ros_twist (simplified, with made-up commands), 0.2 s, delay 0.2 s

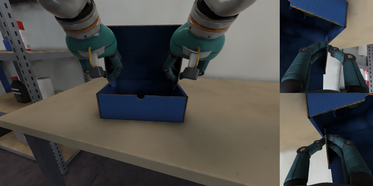R 503 -105 906, 72 -2 -69, 19 96 18, 0, tips 0 -8 145, 12 5 145, -12 6 146. L 515 90 908, 73 -1 -68, -14 98 -16, 0, tips 0 8 145, 12 -5 146, -12 -7 146. Base. Head 0 22. Camera 192 0 977, 93 0 -37, 0 -100 0

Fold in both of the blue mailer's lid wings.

right_twist: {linear: {x: -0.012, y: 0.004, z: -0.032}, angular: {x: 0.02, y: -0.35, z: 0.01}}
right_gripper: {position: 0.000}
right_thumb: {thumb_x: 0.000, thumb_y: 0.000, thumb_z: 0.000}
right_index: {index_x: 0.000, index_y: 0.000, index_z: 0.000}
right_middle: {middle_x: 0.000, middle_y: 0.000, middle_z: 0.000}
left_twist: {linear: {x: -0.013, y: -0.003, z: -0.036}, angular: {x: -0.03, y: -0.30, z: -0.01}}
left_gripper: {position: 0.000}
left_thumb: {thumb_x: 0.000, thumb_y: 0.000, thumb_z: 0.000}
left_index: {index_x: 0.000, index_y: 0.000, index_z: 0.000}
left_middle: {middle_x: 0.000, middle_y: 0.000, middle_z: 0.000}
cmd_vel: {linear: {x: 0.000, y: 0.000}, angular: {z: 0.00}}
head: {pan: 0.00, tilt: 0.00}
